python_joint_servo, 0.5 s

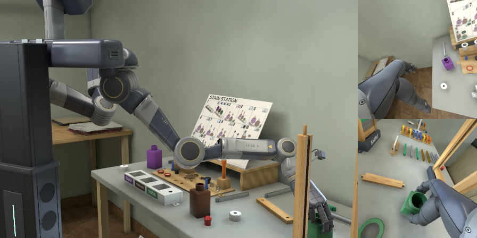R joints 78 52 -30 39 -14 -71 94, 228 -811 62, 16 -19 -97, -79 -62 0, 55, tips 15 11 124, 24 80 126, 6 80 126, -10 40 66, -21 40 59. L joints -46 69 52 100 -48 -98 -31, 541 146 328, 0 0 -100, -100 0 0, 96, tips 15 12 123, 21 -106 124, 4 -106 125, -13 -107 122, -28 -104 102. Torso joints 641. Base. Camera -936 -930 564, 88 44 -17, 45 -89 0
right.servo_j([1.364, 0.899, -0.521, 0.676, -0.240, -1.235, 1.648])
right.gripper.move(0.055)
right.move_thumb(0.015, 0.011, 0.124)
right.move_index(0.024, 0.080, 0.126)
right.move_middle(0.006, 0.080, 0.126)
right.move_ring(-0.010, 0.040, 0.066)
right.move_little(-0.021, 0.040, 0.059)
left.servo_j([-0.801, 1.209, 0.912, 1.741, -0.841, -1.711, -0.533])
left.gripper.move(0.096)
left.move_thumb(0.015, 0.012, 0.123)
left.move_index(0.021, -0.106, 0.124)
left.move_middle(0.004, -0.106, 0.125)
left.move_ring(-0.013, -0.107, 0.122)
left.move_little(-0.028, -0.104, 0.102)
torso.move(0.641)
base.move(0.000, 0.000, 0.000)

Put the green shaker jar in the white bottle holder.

right.servo_j([1.501, 0.698, -0.652, 1.159, -0.208, -1.325, 1.322])
right.gripper.move(0.036)
right.move_thumb(0.016, 0.030, 0.122)
right.move_index(0.023, 0.071, 0.124)
right.move_middle(0.006, 0.070, 0.123)
right.move_ring(-0.010, 0.040, 0.061)
right.move_little(-0.020, 0.040, 0.056)
left.servo_j([-0.800, 1.210, 0.912, 1.742, -0.841, -1.712, -0.534])
